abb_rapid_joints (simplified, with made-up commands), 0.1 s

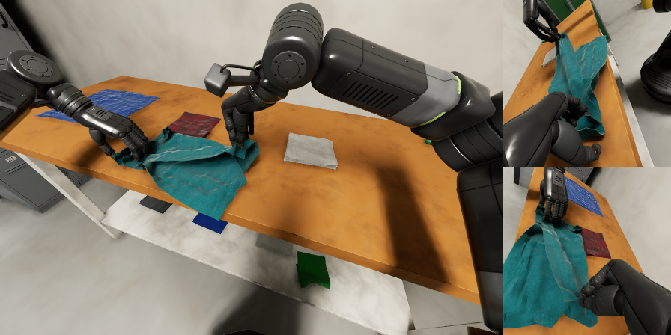R joints 123 33 -82 102 85 -77 44, 537 -47 982, 0 0 -100, 87 49 0, 0, tips 13 41 125, 21 51 126, 1 50 126, -13 47 122, -27 49 109. L joints 106 34 -71 46 115 -102 -80, 621 253 897, -1 0 -100, 17 99 0, 44, tips 15 -17 124, 21 -77 125, 4 -76 125, -12 -77 121, -27 -79 109. Torso joints 138. Head -10 30. Camera 204 -15 1215, 71 -15 -69, -16 -99 4
T_ROB_R: MoveAbsJ [122.8,33.1,-82.1,102.5,84.6,-76.8,43.8], v10, fine, tool0;
T_ROB_R: g_MoveTo 0.0;
T_ROB_R: Set_thumb [12.6,40.7,125.5];
T_ROB_R: Set_index [21.3,50.6,125.7];
T_ROB_R: Set_middle [1.3,50.2,126.4];
T_ROB_R: Set_ring [-12.6,46.9,121.8];
T_ROB_R: Set_little [-27.1,48.9,109.2];
T_ROB_L: MoveAbsJ [105.6,33.7,-71.3,46.1,115.2,-101.5,-79.6], v10, fine, tool0;
T_ROB_L: g_MoveTo 44.3;
T_ROB_L: Set_thumb [15.1,-17.0,124.5];
T_ROB_L: Set_index [21.2,-76.6,125.4];
T_ROB_L: Set_middle [4.1,-76.0,125.3];
T_ROB_L: Set_ring [-12.3,-77.1,121.1];
T_ROB_L: Set_little [-27.2,-79.1,109.4];
Set_torso [138.1];
Set_head [-9.8,29.7];

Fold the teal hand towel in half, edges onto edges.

T_ROB_R: MoveAbsJ [122.8,33.5,-82.0,102.9,84.6,-76.9,43.8], v20, fine, tool0;
T_ROB_R: Set_thumb [19.1,77.9,107.6];
T_ROB_R: Set_index [18.9,30.5,116.8];
T_ROB_R: Set_middle [4.7,38.7,120.4];
T_ROB_R: Set_ring [-12.6,47.2,121.8];
T_ROB_R: Set_little [-27.5,49.7,109.2];
T_ROB_L: MoveAbsJ [106.5,33.5,-70.9,46.0,115.2,-102.3,-78.7], v50, fine, tool0;
T_ROB_L: g_MoveTo 35.3;
T_ROB_L: Set_thumb [15.1,-19.0,124.5];
T_ROB_L: Set_index [21.2,-73.6,125.4];
T_ROB_L: Set_middle [4.1,-74.0,125.3];
T_ROB_L: Set_ring [-12.3,-71.1,121.1];
T_ROB_L: Set_little [-27.2,-73.1,109.4];
Set_head [-9.9,29.8];
